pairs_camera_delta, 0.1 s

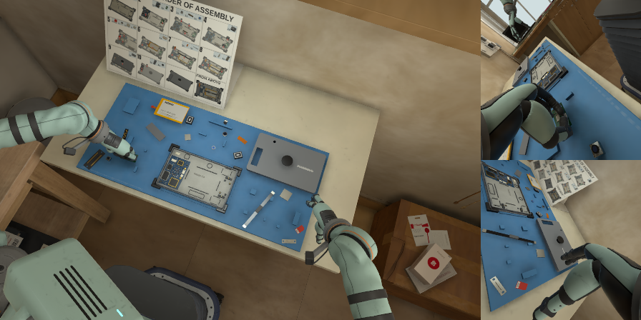R 188 155 883, -3 37 93, -15 -92 36, 81, tips 13 -10 103, 18 89 104, 3 90 105. L -339 -7 1036, -4 37 93, -96 -27 7, 0, tips 15 -30 91, 15 -48 92, 5 -37 55. Base. Camera 996, 3 -36 -93

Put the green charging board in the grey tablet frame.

R: position x=+0 y=+0 z=+0 thumb thumb_x=+0 thumb_y=+0 thumb_z=+0 index index_x=+0 index_y=+0 index_z=+0 | L: position x=+16 y=+2 z=-9 rotation rx=+0.1 ry=-1.7 rz=-4.2 thumb thumb_x=+1 thumb_y=-8 thumb_z=-4 index index_x=+2 index_y=+9 index_z=-5 middle middle_x=+0 middle_y=-1 middle_z=-2 | base forward=+0 left=+0 turn_left=+0.0
